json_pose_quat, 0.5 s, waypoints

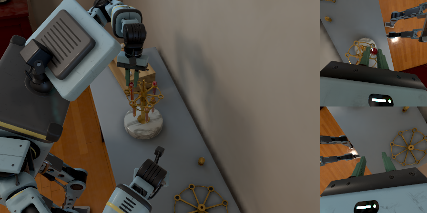R 478 -169 220, 0 43 -90, 100 -3 -1, 46. L 378 196 329, -4 -26 -96, -99 17 -1, 20. Base. Camera 481 -730 1220, 1 67 -74, 100 3 5
{"right": {"position": [0.478, -0.169, 0.220], "rotation": [0.155, -0.700, -0.680, -0.154], "gripper": 0.046}, "left": {"position": [0.378, 0.196, 0.329], "rotation": [0.100, 0.640, -0.757, 0.089], "gripper": 0.020}, "base": [0.000, 0.000, 0.000]}

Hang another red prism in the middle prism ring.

{"left": {"position": [0.378, 0.201, 0.301], "rotation": [0.100, 0.640, -0.757, 0.088], "gripper": 0.000}}
